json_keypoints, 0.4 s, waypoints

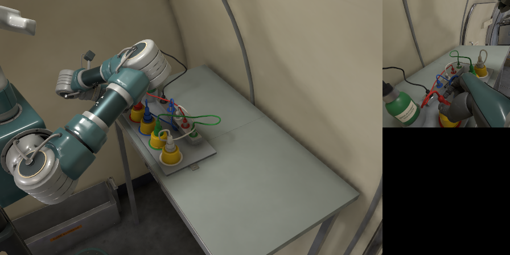R 450 107 97, 76 18 -63, 26 -96 4, 5, tips 17 34 124, 16 61 124, 7 46 62, -10 43 56, -20 38 54. Base. Camera -13 -707 794, 49 56 -67, 75 -66 0
{"arm": {"points": [359.4, 85.3, 172.3, 446.8, 119.2, 96.3, 453.3, 95.5, 97.2], "thumb": [17.1, 33.6, 123.7], "index": [15.9, 60.8, 124.2], "middle": [6.9, 45.6, 62.1], "ring": [-10.1, 43.3, 55.6], "little": [-20.4, 38.1, 54.2]}, "base": [0.0, 0.0, 0.000]}

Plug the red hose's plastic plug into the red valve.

{"arm": {"points": [365.4, 85.8, 181.9, 447.1, 119.5, 99.8, 454.0, 96.1, 100.7], "thumb": [17.2, 33.7, 123.6], "index": [15.9, 60.0, 124.3], "middle": [6.9, 45.4, 61.8], "ring": [-10.7, 42.8, 55.9], "little": [-19.5, 38.2, 54.2]}}
